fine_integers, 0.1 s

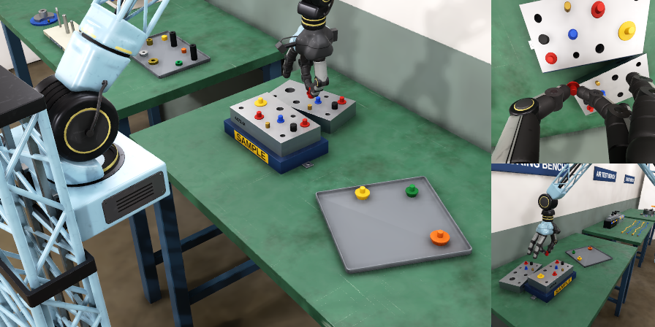R 740 40 167, 2 6 -100, 35 94 7, 8, tips 0 -16 175, 30 95 177, 0 15 178, -30 96 176. Camera -397 -1076 1040, 51 64 -57, 75 -66 -6
74033,4025,16718,5504,30823,1015,783,0,-1616,17538,3034,9459,17661,0,1497,17770,-3034,9585,17623

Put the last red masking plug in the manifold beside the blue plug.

76515,8701,16301,5473,30786,1068,0,0,-871,17214,3034,9448,17669,0,170,17234,-3034,9573,17631
